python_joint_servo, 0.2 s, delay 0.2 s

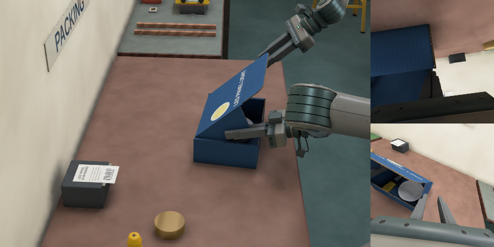R joints 133 52 -120 135 -118 61 70, 606 -214 208, 73 13 -67, 32 -93 16, 35. L joints 109 19 -129 129 15 -95 130, 676 86 110, 97 0 -25, -1 100 0, 2. Torso joints 531. Base. Camera 533 1480 1041, 16 -83 -54, -98 -19 0
right.servo_j([2.315, 0.900, -2.095, 2.359, -2.056, 1.073, 1.222])
right.gripper.move(0.035)
left.servo_j([1.900, 0.324, -2.257, 2.258, 0.261, -1.651, 2.267])
left.gripper.move(0.002)
torso.move(0.531)
base.move(0.000, 0.000, 0.000)

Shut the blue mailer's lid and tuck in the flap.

right.servo_j([2.406, 0.872, -2.089, 2.125, -1.592, 1.010, 0.535])
right.gripper.move(0.041)
left.servo_j([1.905, 0.322, -2.254, 2.257, 0.276, -1.639, 2.257])
left.gripper.move(0.000)
